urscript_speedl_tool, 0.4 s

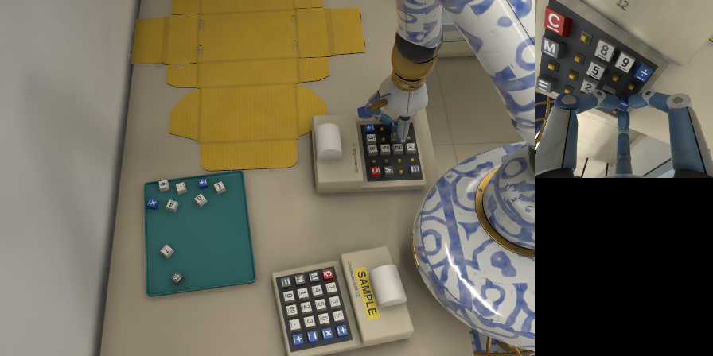R 216 937 621, 0 100 0, -2 0 100, 16, tips 0 -16 132, 14 8 133, -15 8 133. Base. Camera 974, -4 88 48, 100 4 0

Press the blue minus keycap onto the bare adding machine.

speedl(in_tool([0.001, -0.002, 0.000, 0.00, 0.00, 0.00]), a=5)
rq_move(224)
set_thumb([0.000, -0.009, 0.004])
set_index([0.022, 0.008, 0.011])
set_middle([-0.018, 0.010, 0.009])
set_base([0.000, 0.000, 0.000])
